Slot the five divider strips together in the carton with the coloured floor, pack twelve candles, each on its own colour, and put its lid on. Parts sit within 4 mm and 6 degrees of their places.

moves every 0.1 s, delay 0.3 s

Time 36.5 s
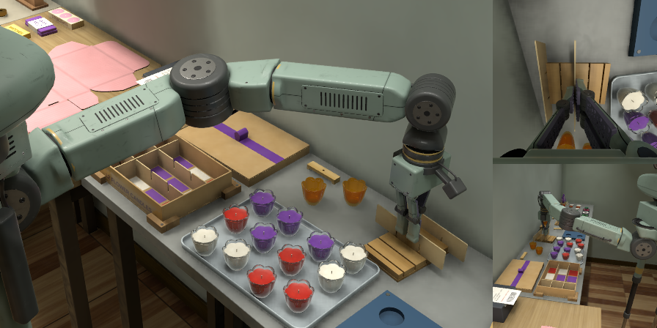C534 R571695499501600500420501440001e483643520

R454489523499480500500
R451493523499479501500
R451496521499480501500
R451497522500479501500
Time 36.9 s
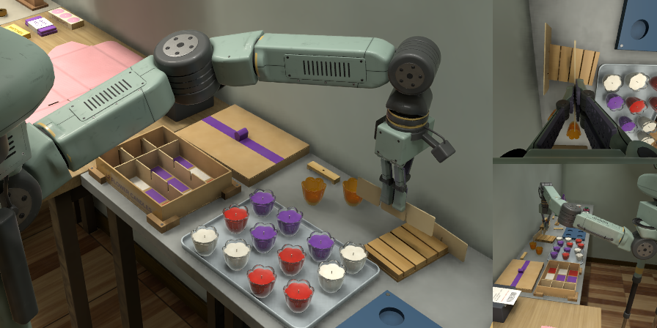C534 R559683504501600500434501425001e471635533

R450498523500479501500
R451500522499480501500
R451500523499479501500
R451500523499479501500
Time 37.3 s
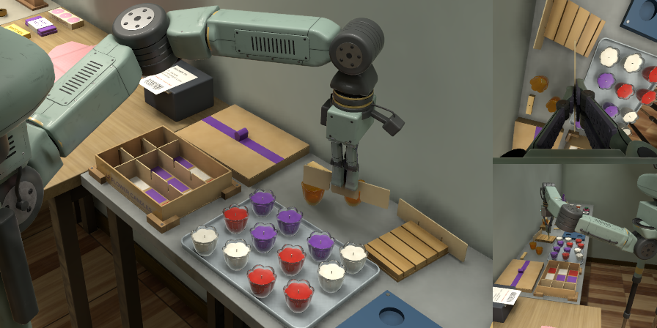C534 R539681513501600501459501409001e452632546

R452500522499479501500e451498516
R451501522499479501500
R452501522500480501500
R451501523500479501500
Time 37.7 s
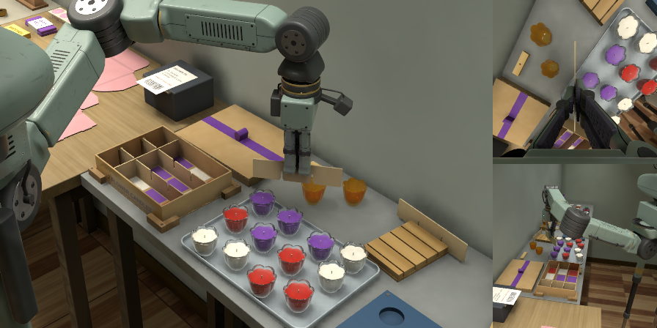C534 R516681524501600500491500400001e431629554

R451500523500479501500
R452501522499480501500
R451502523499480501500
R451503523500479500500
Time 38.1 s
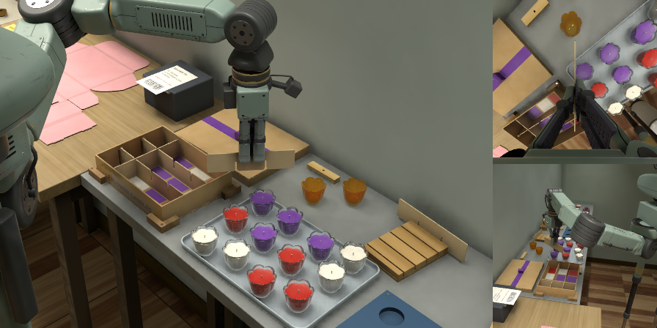C534 R496681532501600500520500402001e409628556

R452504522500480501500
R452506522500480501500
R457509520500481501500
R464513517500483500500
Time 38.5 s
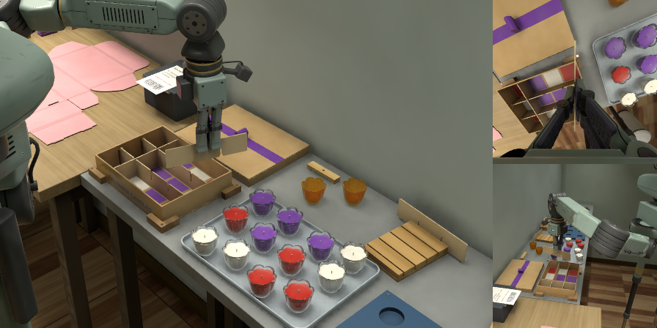C534 R476682542501600500548500412001e386628553

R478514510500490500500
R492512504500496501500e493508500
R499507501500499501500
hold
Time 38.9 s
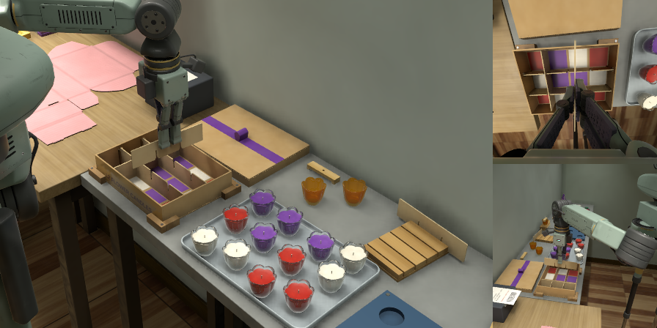C534 R462686548501600500566499425001e371630548

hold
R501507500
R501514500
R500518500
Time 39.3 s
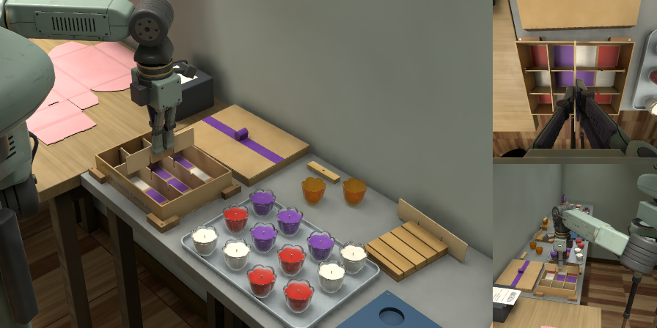C534 R461689548500600500567500426001e371631549

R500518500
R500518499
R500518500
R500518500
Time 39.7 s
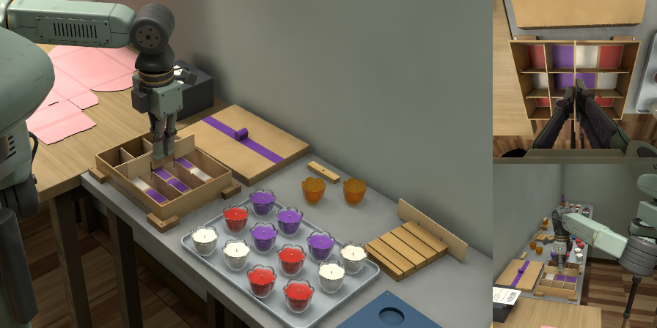C534 R461695548500600500567500426001e371634550

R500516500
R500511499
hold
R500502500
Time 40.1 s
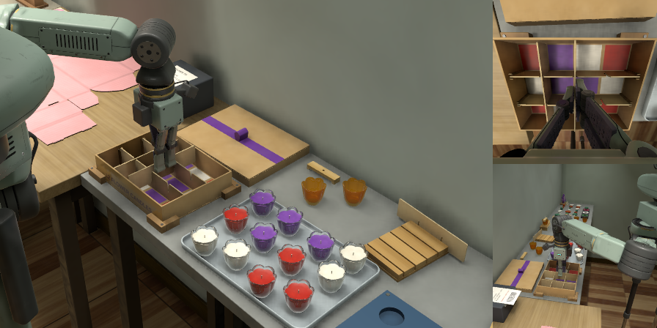C534 R461701548500600500567500426001e371637551

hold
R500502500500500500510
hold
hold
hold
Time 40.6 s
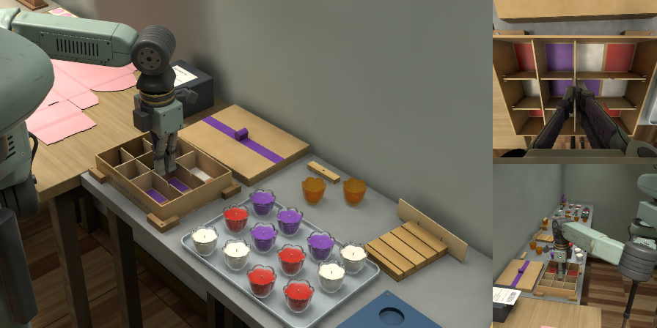C534 R461702548500600500567500426001e371637551

R500497500
R500487500
R502476500500501500500
R514468496500507500500
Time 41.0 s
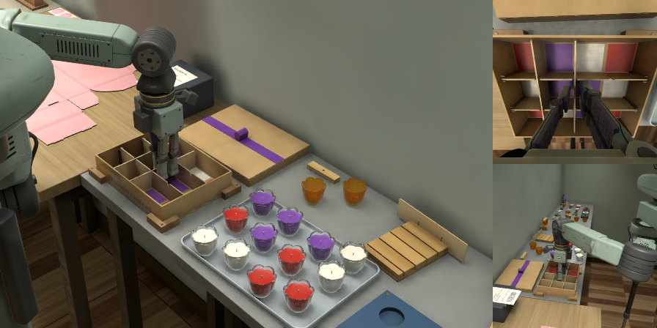C534 R461703548500600500567500426016e371637551

R528469490500513500500
R539477486501518500500
R546486483501519499500
R550492482500520499500
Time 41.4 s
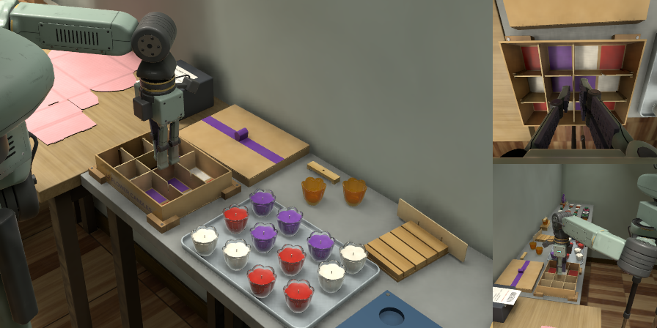C534 R467691546500600500559500420016e377632552

R550495482500519500500
R552496482501519500500
R552497482501520499500
R551499482501520498500
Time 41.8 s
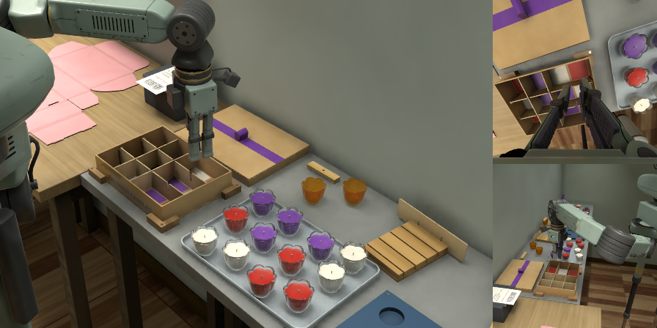C534 R484687540501600500538500408016e398630557

R550500482501519499500
R551500482501519499500
R551500482501520499500
R550501483501519499500
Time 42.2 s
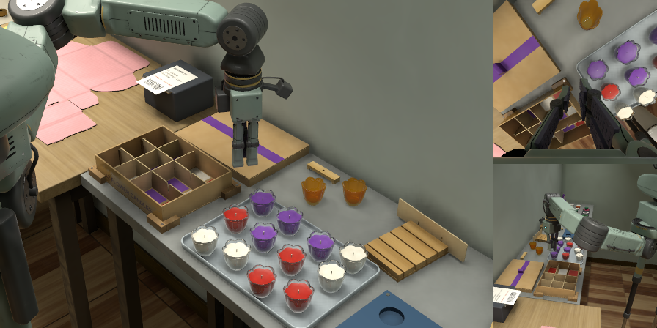C534 R506686533501600501511501401016e421631557

R551501482501519499500
R551501482501519499500
R551500482501520499500
R551501483501520499500
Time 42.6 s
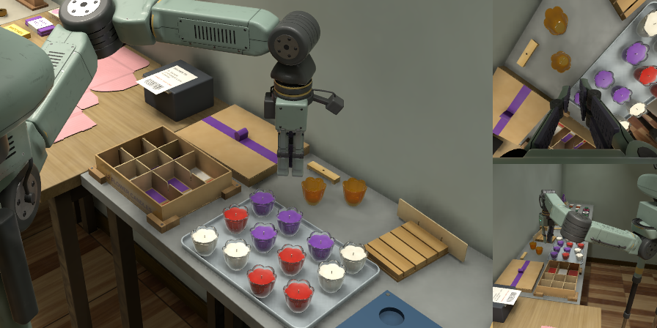C534 R527686526501600502483502401016e443633551

R552502483502520499500
R552503483502520499500
R551503483502519498500
R550505483501519499500
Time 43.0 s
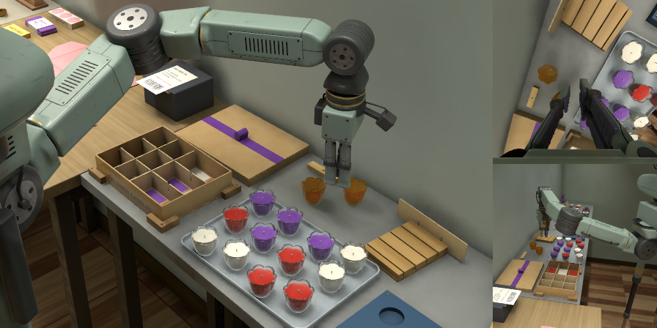C534 R548686518502600502456503410016e463636540

R550507483501519499500
R545511486502517499500
R539514488502515499500
R523514494501510499500
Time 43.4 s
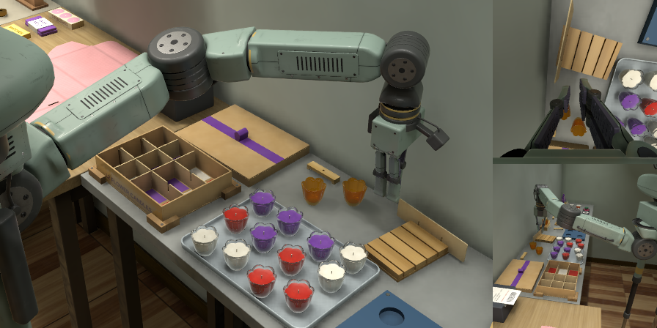C534 R572688510503600503430504428016e481640522

R510512498501505499500
R503507503501502498500
hold
hold
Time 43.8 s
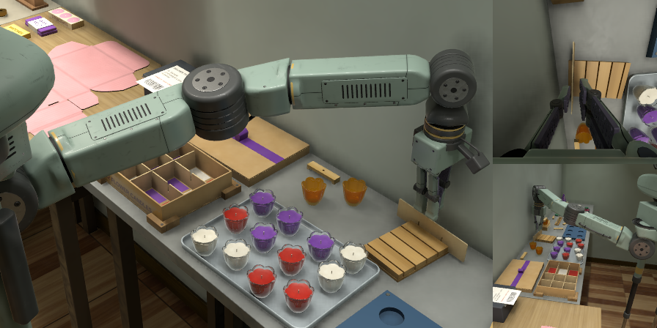C534 R582693506503600504420505440016e491644507

R500500500
R500501500
R500509500
R500517500
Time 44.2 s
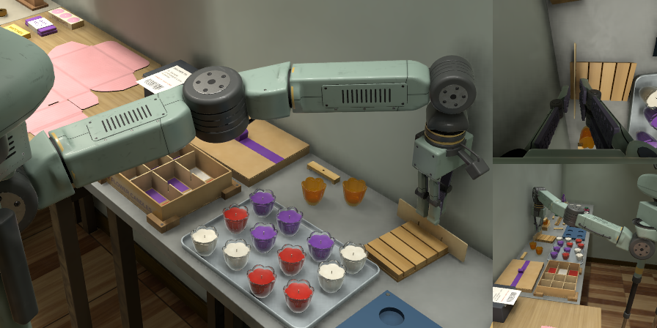C534 R583694507505600504420506441016e490645508

R500520500
R500516500
R500509500
hold
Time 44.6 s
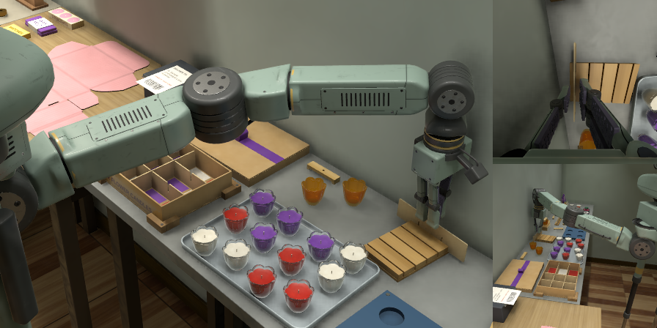C534 R583699506505600504420506441016e490647510

hold
hold
R500500500500500500484
hold
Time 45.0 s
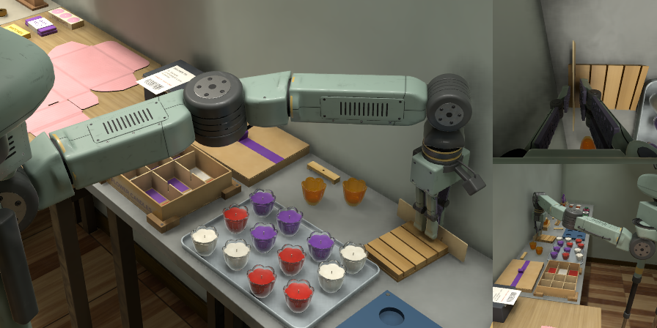C534 R583701506505600504420506441016e490648511

hold
hold
hold
hold
hold
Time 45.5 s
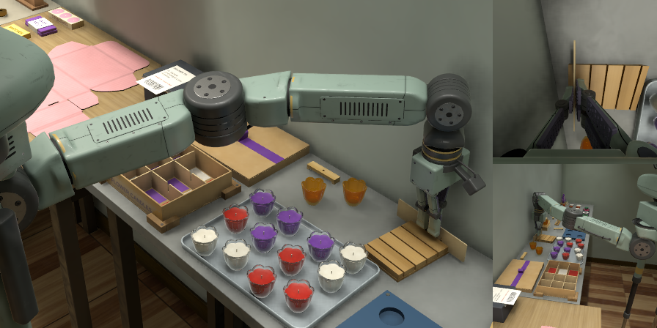C534 R583701506505600504420506441002e490648511

hold
R500494500
R500484500
R498471501500498500500
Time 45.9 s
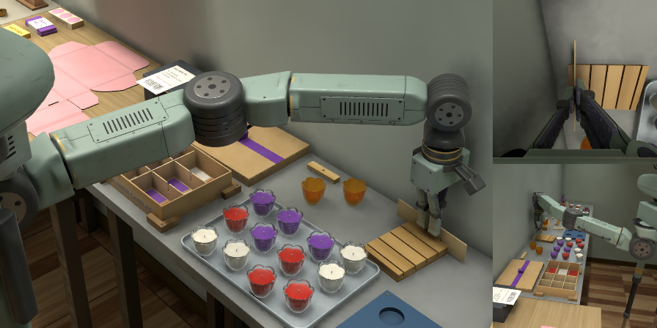C534 R583701506505600504420506441001e490648511

R495462501500496500500
R485463504499491500500
R471472509499486500500
R459484513498482501500
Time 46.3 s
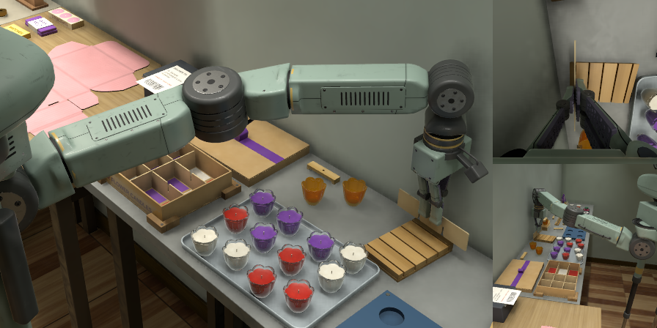C534 R582691507505600504421506438001e489643509

R455491514498481501500
R454494513498481501500
R454496513498481501500
R454497513498481501500
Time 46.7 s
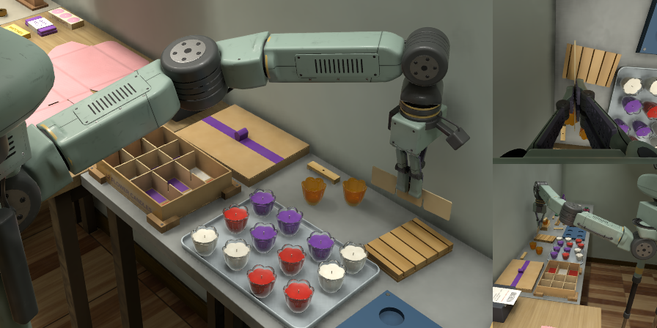C534 R567683511504600504438506422001e477636526

R454499514498481501500
R454499513498481501500
R454500513498481501500
R454500513499481501500e458497523
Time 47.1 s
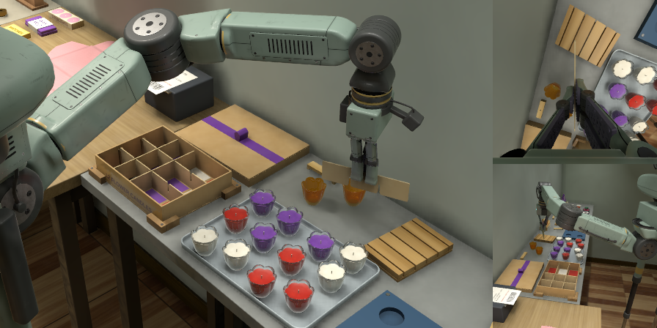C534 R548681516504600503461504408001e460633541

R455500513499481501500
R454501514498481501500
R454501514498481501500
R453500514499481501500
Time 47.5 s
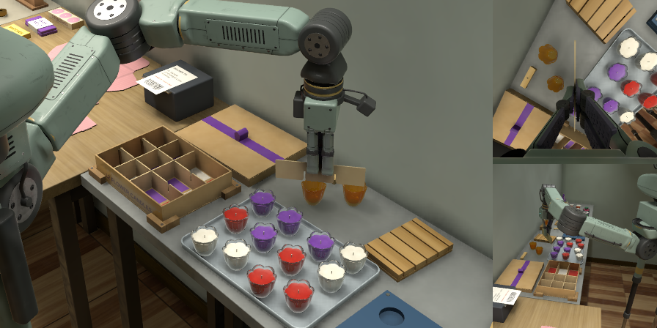C534 R527681522503600503490503401001e443631550

R454500513499481501500
R454501513499480501500
R455502513499481501500
R453502514499481501500
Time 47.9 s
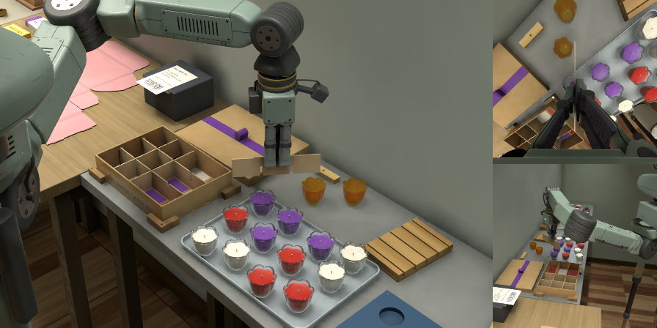C534 R508681528502600502517501401001e424628555

R454502513498481501500
R454503514499480501500
R455505514499481501500
R457508513499482501500
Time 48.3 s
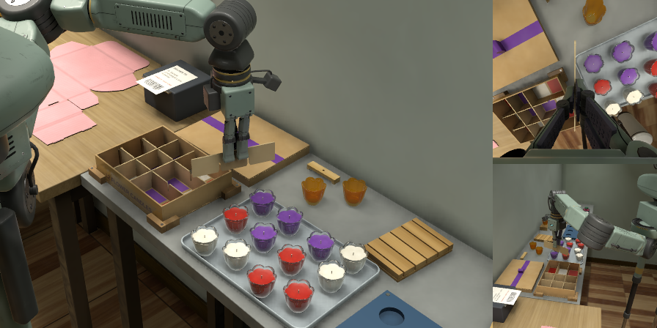C534 R491682532502600501540500408001e403627556

R463511511499484501500
R473513508499488501500
R487513504500493501500
R497509501
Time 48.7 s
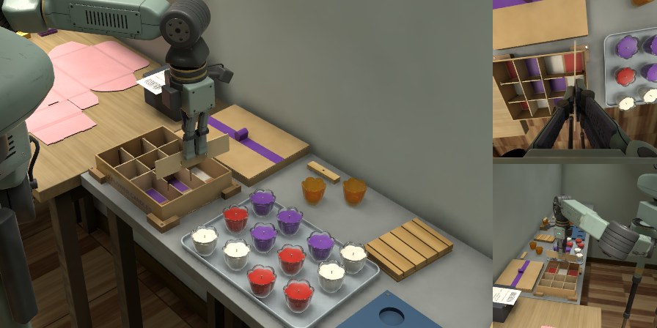C534 R474685537501600500562499422001e384627552

hold
hold
R500500500
hold
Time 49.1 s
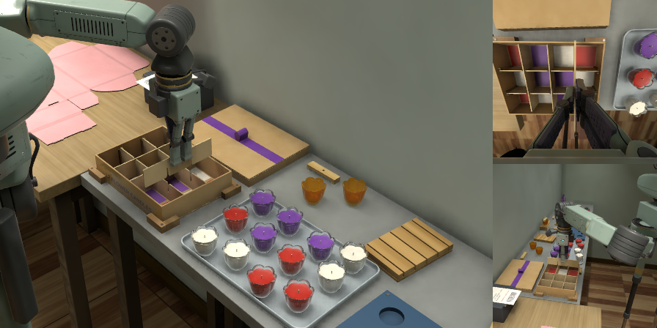C534 R470689538500600500567500426001e381628552

R500504500
R500511500e500508503
R500516501
R501518501
R500518500
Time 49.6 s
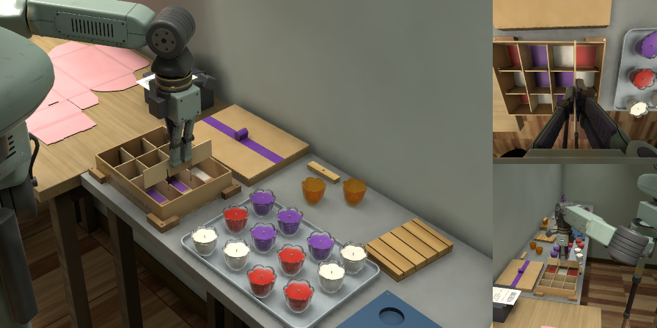C534 R470691538500600500567500426001e381629552

R500518500
R500518500
R500517500
R500513500
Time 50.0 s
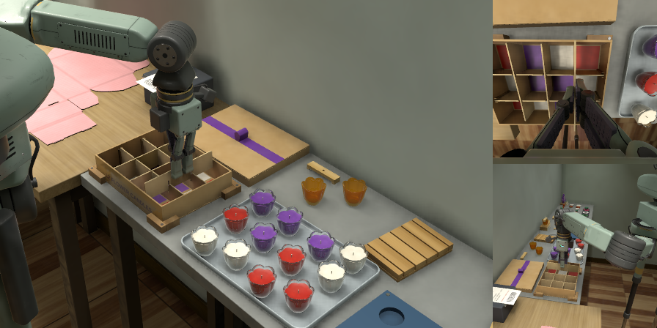C534 R470699539500600500567500426001e381633553

R500507500
hold
hold
R500502500500500499540
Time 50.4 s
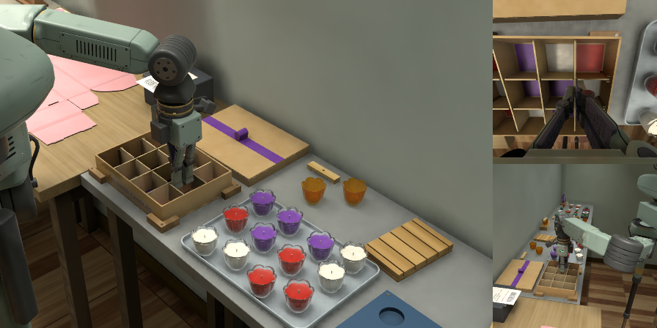C534 R470702539500600500567500426001e382635554

R500502500500500499540
R500501500500500500540
R500500499500500500540
R500500500500500500533
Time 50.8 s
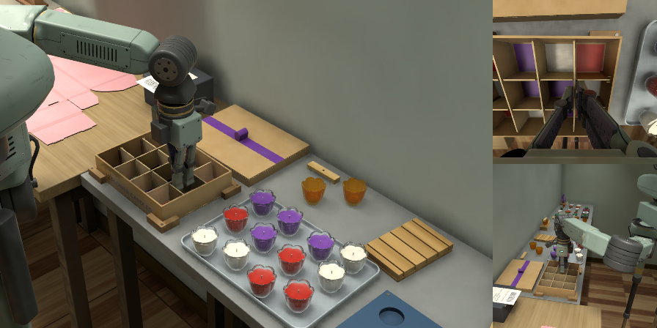C534 R470703539500600500567499426013e381635554

hold
hold
hold
hold
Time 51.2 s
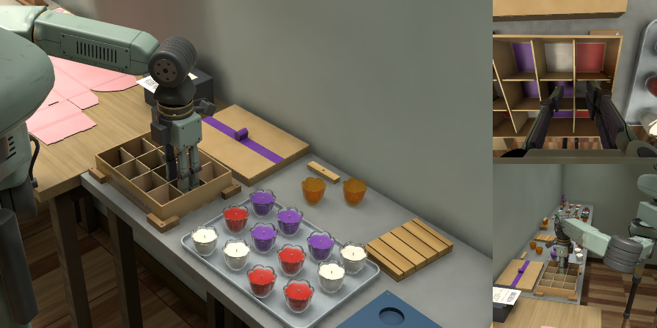C534 R470703539500600499567500426053e381635554

hold
R500494500
R500483500
R504473495501502500500
R510466486501506500500
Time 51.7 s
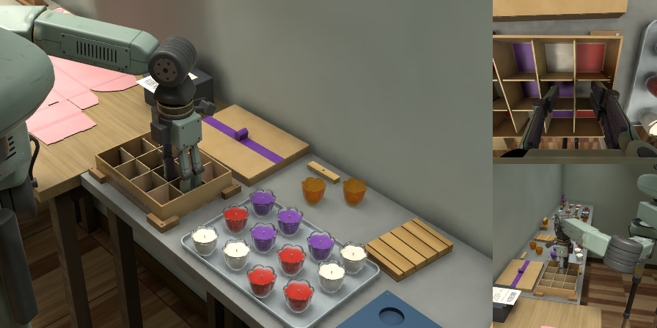C534 R470703539500600499567500426054e381635554

R518469474500510500500e526497506
R525478464500512500500e539506512
R529489458499513500500e547505511
R531494456500513500500
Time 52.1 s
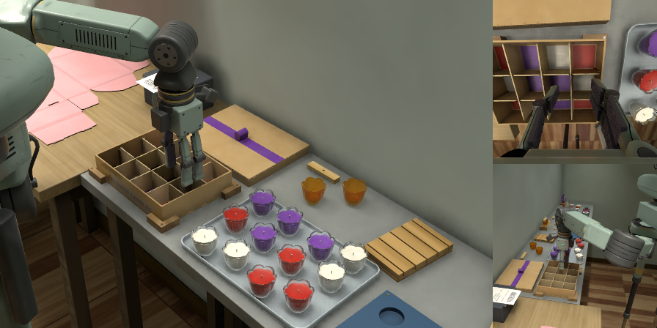C534 R473691535500600501563500422054e386630554

R531496454500513500500
R531498455500512500500
R531500455499512500500e557505498
R531500455499513500500e560514497
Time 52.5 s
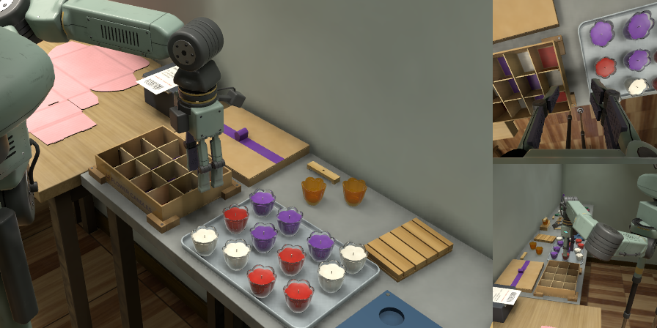C534 R487686515500600501545501411054e407629557

R531500455499513500500e558511492
R531500456500513500500
R531501455500513499500
R531503455500512499500
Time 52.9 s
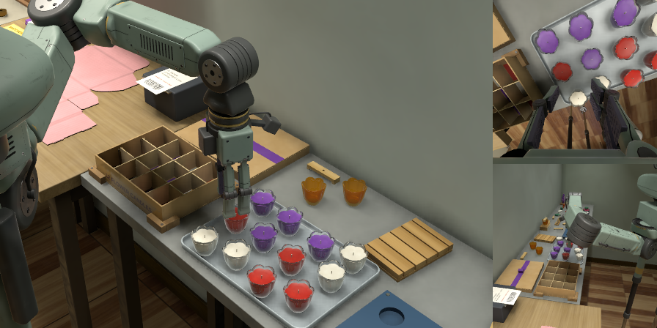C534 R500686497499600500529500404054e431631555

R531505455499512499500
R530507457499512499500
R527511462500512499500
R522517468500511499500
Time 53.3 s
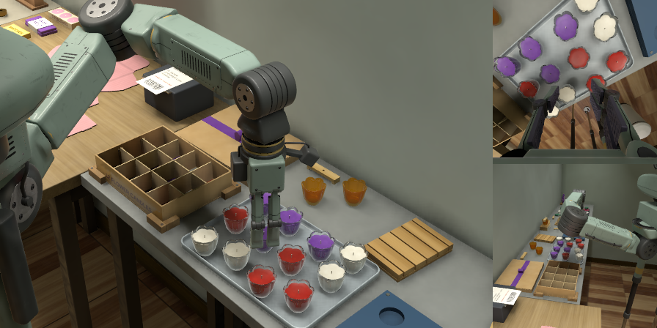C534 R511687481499600500513501401054e453630545

R514517480500507500500
R506514492499503499500
R501509499499501499500
hold
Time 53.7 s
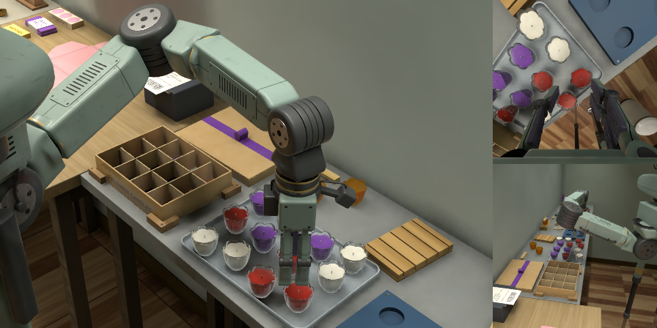C534 R522692466500600500497500400054e467633536

hold
R500500500
hold
R501502500
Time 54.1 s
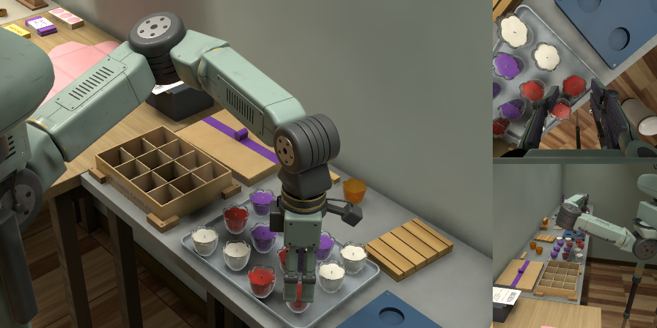C534 R522695465500600500495500400054e467634536

R501505500
R501508500500499500500
R501508499
R500505499
R500502500
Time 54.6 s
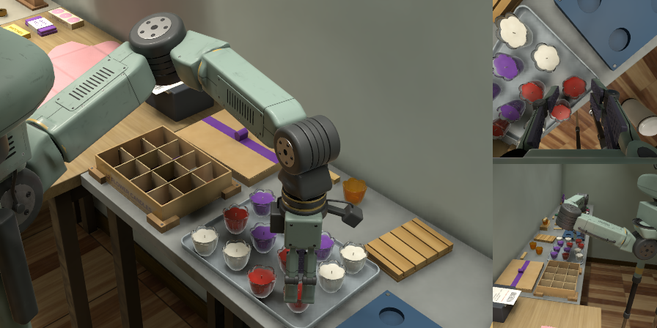C534 R523697465500600500496500400054e467635536

hold
hold
hold
R500500500500500500489
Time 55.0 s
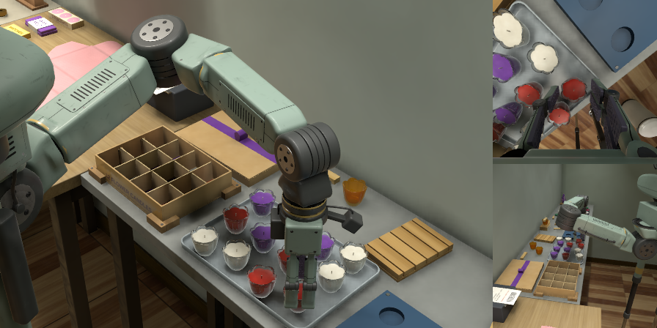C534 R523698465500600500496500400054e467636536

hold
hold
hold
R500500500500500500497
hold
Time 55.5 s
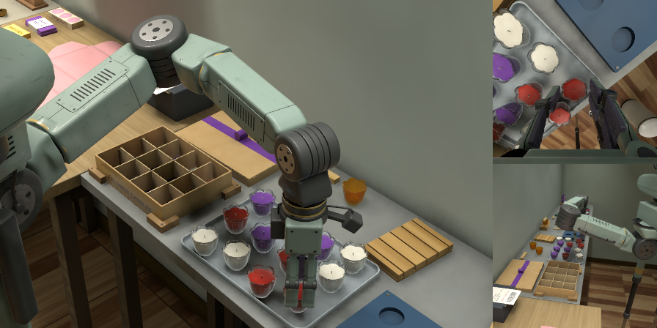C534 R523699465500600500496500400045e467636536

R500494500
R500484500
R497472502500501500500e496491500
R492462508500503500500
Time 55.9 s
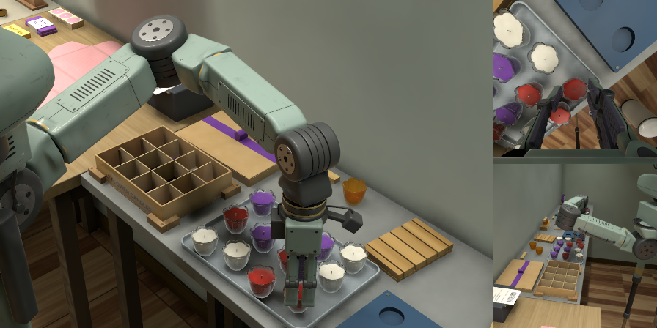C534 R523698465500600500496500400045e467635536

R484464518500506500500
R473473529500508500500
R464485537500510501500
R461492541500510501500
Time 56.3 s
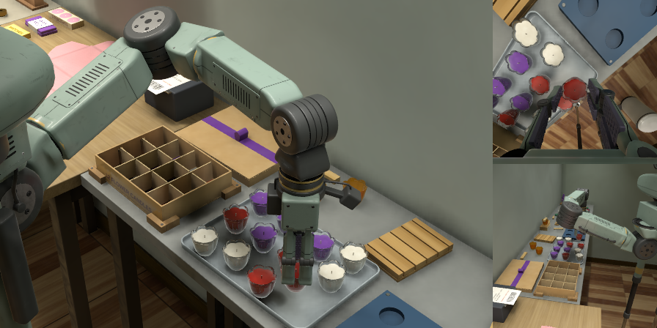C534 R520684468501600500492500400045e462631538

R461496542500510501500
R460499542501510500500e451515527
R460500541501510501500
R461500541500510501500e443509519
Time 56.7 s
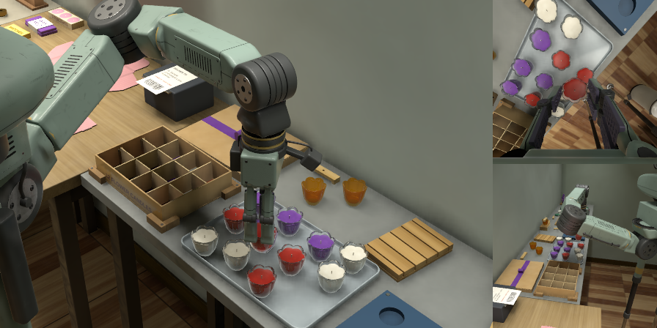C534 R502680486500600499476500403045e444632550

R461501541500510501500e438503513
R460501541500510501500e436506510
R460503542500510501500e433503504
R461505542500510501500e431498497
